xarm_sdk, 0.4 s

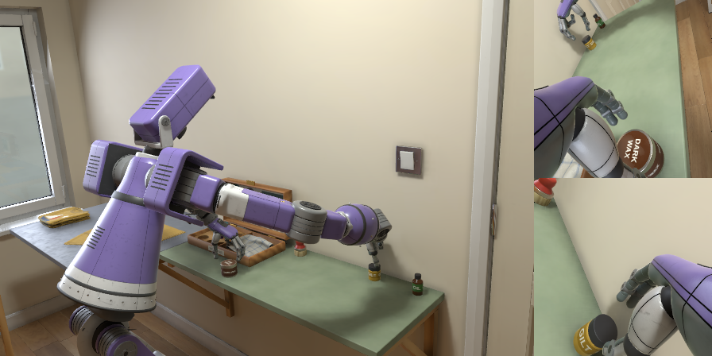R 625 -397 80, 25 0 -97, 74 64 19, 52, tips 15 13 125, 24 81 126, 6 81 126, -10 40 66. L 339 26 73, 0 0 -100, -50 86 0, 70, tips 15 -4 125, 23 -89 126, 6 -89 125, -10 -40 66. Base. Camera -601 -1154 730, 68 69 -24, 70 -71 -6
right.set_servo_cartesian([625.2, -396.9, 80.1, 168.9, 8.9, 129.2])
right.set_gripper_position(464)
right.move_thumb(14.8, 13.3, 124.7)
right.move_index(23.8, 80.7, 125.6)
right.move_middle(6.2, 80.7, 125.8)
right.move_ring(-10.1, 40.2, 65.7)
left.set_servo_cartesian([339.1, 25.9, 72.8, -179.9, 0.2, -149.7])
left.set_gripper_position(618)
left.move_thumb(15.3, -4.2, 124.7)
left.move_index(23.5, -89.0, 125.7)
left.move_middle(6.0, -89.0, 125.1)
left.move_ring(-9.8, -39.9, 66.3)
base.move(0.0, 0.0, 0.0)

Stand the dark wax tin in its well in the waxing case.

right.set_servo_cartesian([625.2, -396.7, 80.1, 168.9, 8.9, 129.1])
right.set_gripper_position(467)
right.move_thumb(14.9, 13.4, 124.7)
right.move_middle(6.2, 81.1, 125.9)
right.move_ring(-10.2, 40.9, 65.2)
left.set_servo_cartesian([343.2, 27.7, 46.0, -180.0, 0.1, -149.7])
left.set_gripper_position(506)
left.move_thumb(15.4, -10.5, 124.7)
left.move_index(23.5, -82.5, 125.7)
left.move_middle(5.9, -80.6, 125.1)
left.move_ring(-9.8, -39.9, 66.4)
